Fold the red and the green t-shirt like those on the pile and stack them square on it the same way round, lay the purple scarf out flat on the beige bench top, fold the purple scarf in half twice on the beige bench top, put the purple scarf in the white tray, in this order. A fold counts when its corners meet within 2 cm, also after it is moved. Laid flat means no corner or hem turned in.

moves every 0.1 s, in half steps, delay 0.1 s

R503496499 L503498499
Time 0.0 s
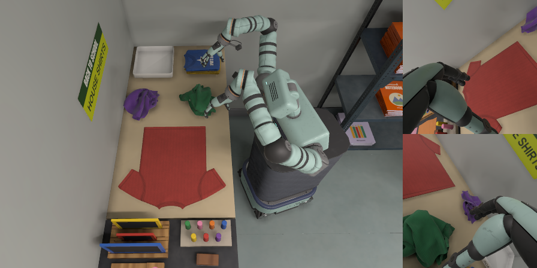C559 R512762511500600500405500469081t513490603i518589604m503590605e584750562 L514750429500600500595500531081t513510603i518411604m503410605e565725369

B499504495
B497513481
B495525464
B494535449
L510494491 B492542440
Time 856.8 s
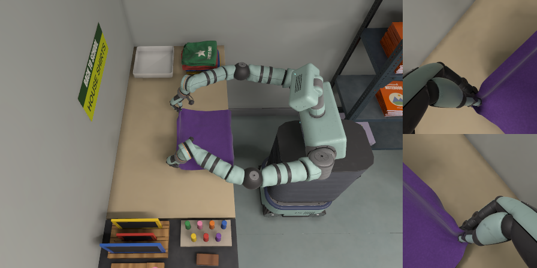C559 R461818480517598497402517499000t512534606i519542605m504539606e544779513 L461818398518598503598482501000t514463605i520458606m506461605e544779365

B544500501
B538500501
B530500500
B520500500
hold
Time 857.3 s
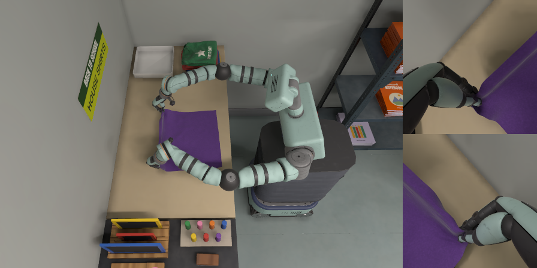C559 R442818479517598497402517499000t512534606i519542605m504539606e527779514 L443818398518598503598482501000t514463605i520458606m506461605e528778364

hold
R512490502
hold
hold
L500502500
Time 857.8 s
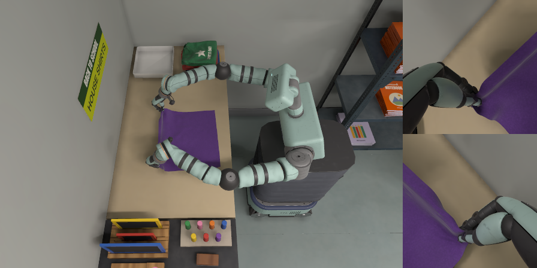C559 R442817479517598497401517498000t512534606i519542605m504539606e525779513 L443817397518598503598482501000t514463605i520458606m506461605e526779364

hold
hold
hold
L504496499
hold
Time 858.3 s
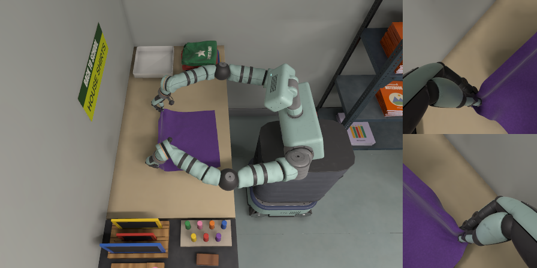C559 R442817479517598497401517498000t512534606i519542605m504539606e525779513 L443817397518598503598482501000t514463605i520458606m506461605e526779364

hold
R504502499501500503500 L504500501499500502500
R504506499501500504500 L502506501499500504500
R503510499501500504500 L500512500500500506500
R500514500501500504500 L499514502500502506500
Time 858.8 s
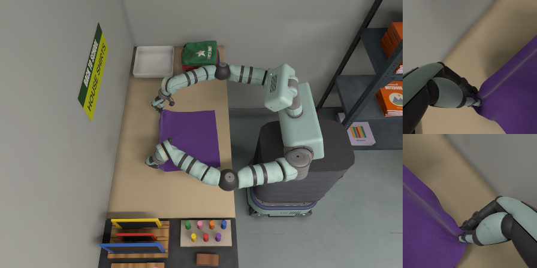C559 R442819479515599497401515499000t512534606i519542605m504539606e525780514 L443819398516599503599484501000t514463605i520458606m506461605e526779364

R500516500502502507500 L499514502500502506500
R500516500502502507500 L500516500497500508500
R501516498500500506500 L498516499497500508500
R500516500502500505500 L498516499
R500516500502500505500 L500516500499500504500
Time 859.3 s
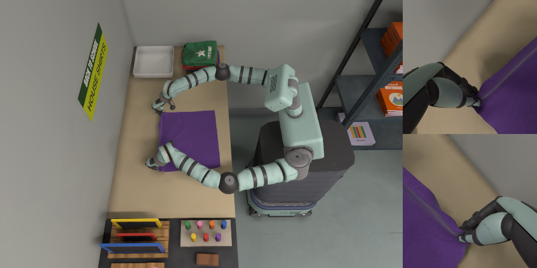C559 R440824479509600499400509500000t512534606i519542605m504539606e525784516 L441825398510600501600490500000t514463605i520458606m506461605e526783362

R500516500 L500516500
R499512502501500503500 L500510500499500504500
R500506500 L500506500
hold
R504498501
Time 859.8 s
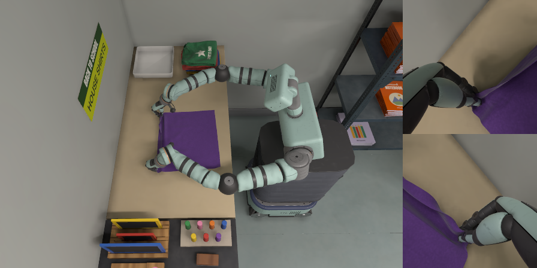C559 R439828479508600500400508500000t512534606i519542605m504539606e525785516 L440828398507600500600493500000t514463605i520458606m506461605e526785362

hold
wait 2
R502496501 L503498499498500499500
R501496503 L501498498
R499496504501500498500 L499496497499500497500
R499496504501500496500 L499496496499500496500
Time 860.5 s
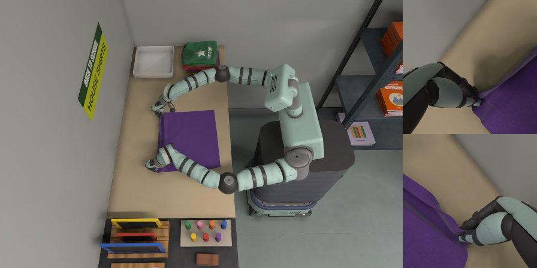C559 R439828479508600500400508500000t512534606i519542605m504539606e525785515 L439828398508600500600492500000t514463605i520458606m506461605e526785364

R499496502501498496500 L499498496
L501496496499500497500
R503494503500500500500 L503496497
R503496503
hold
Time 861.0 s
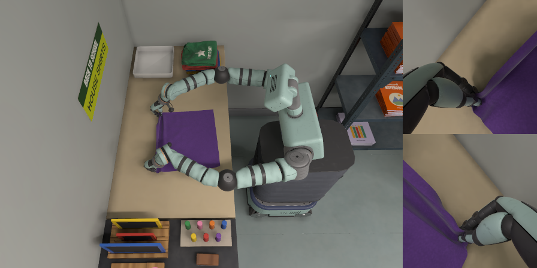C559 R438828479510599500401510499000t512534606i519542605m504539606e524785513 L439828397511599500599489500000t514463605i520458606m506461605e525784366

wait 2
Rm501492495 Lt501476490m498507496
Rt502516493i498491496m500498497 Lt500485494i497509496m498501498
Rt501499498i499506500m500511501 Lt499504499i498496499m498490500
Rt501487499i499515500m501518500 Lt499516499i499486500m498482500
Rt500485499m501515500 Lt499518499i498483500m499480501
